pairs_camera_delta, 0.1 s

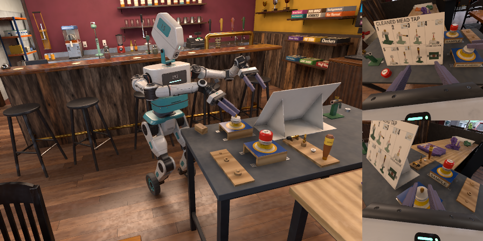R 307 -44 1247, 71 64 -29, -61 36 -71, 34. L 504 -212 1435, 35 81 -47, -92 21 -32, 80. Base. Camera 618, -6 -91 -41

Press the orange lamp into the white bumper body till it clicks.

R: position x=-17 y=-19 z=-12 | L: position x=+53 y=+7 z=+7 rotation rx=-0.7 ry=-2.5 rz=-1.6 | base forward=+0 left=+0 turn_left=+0.0
